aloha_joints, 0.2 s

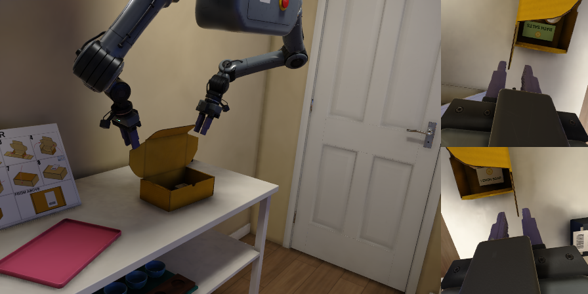R joints 11 52 -46 106 -54 -26 16, 327 -205 229, 7 37 -92, 100 1 8, 26. L joints 2 41 -34 107 -61 -36 14, 320 153 230, 9 -39 -92, -100 -2 -9, 28. Torso joints 764. Base. Camera -756 1008 610, 60 -75 -26, -76 -64 9
[0.033, 0.710, -0.598, 1.863, -1.057, -0.626, 0.249, 0.29, 0.184, 0.910, -0.806, 1.849, -0.949, -0.446, 0.287, 0.28, 0.764, 0.000, 0.000, 0.000]

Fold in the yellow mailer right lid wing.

[0.043, 0.702, -0.605, 1.858, -1.065, -0.642, 0.256, 0.29, 0.185, 0.911, -0.806, 1.849, -0.950, -0.444, 0.287, 0.28, 0.764, 0.000, 0.000, 0.000]
